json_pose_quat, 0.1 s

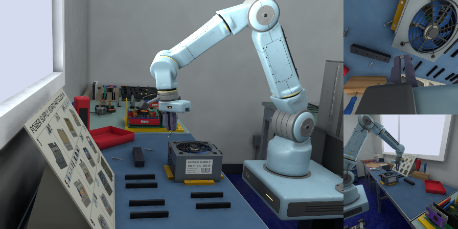R 501 22 140, -12 3 -99, -60 80 10, 8. Base. Camera 693 1067 411, -18 -96 -21, -98 17 6
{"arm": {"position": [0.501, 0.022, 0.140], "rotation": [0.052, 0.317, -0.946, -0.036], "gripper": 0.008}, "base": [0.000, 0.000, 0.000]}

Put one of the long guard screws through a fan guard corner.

{"arm": {"position": [0.500, 0.040, 0.143], "rotation": [0.108, 0.306, -0.946, -0.011], "gripper": 0.005}}
